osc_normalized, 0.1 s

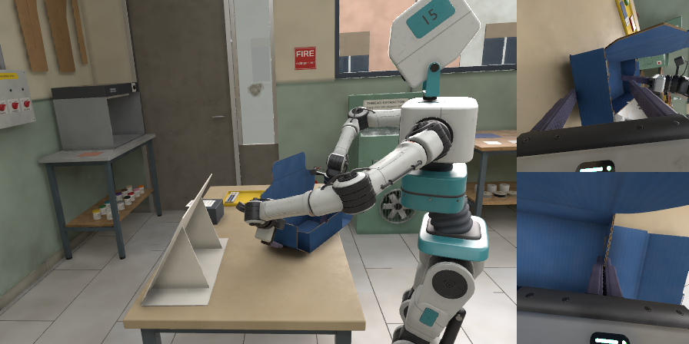R 432 -7 817, 21 -4 -98, -18 -98 0, 3. L 484 272 892, 5 -84 -55, -10 -55 83, 110. Base. Camera -14 1341 1427, 46 -85 -27, -88 -47 -5

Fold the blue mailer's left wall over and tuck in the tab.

[0.000, 0.000, 0.000, 0.000, 0.000, 0.000, 1.00, -0.008, -0.039, 0.036, -0.017, 0.003, 0.002, -0.72, 0.000, 0.000, 0.000]
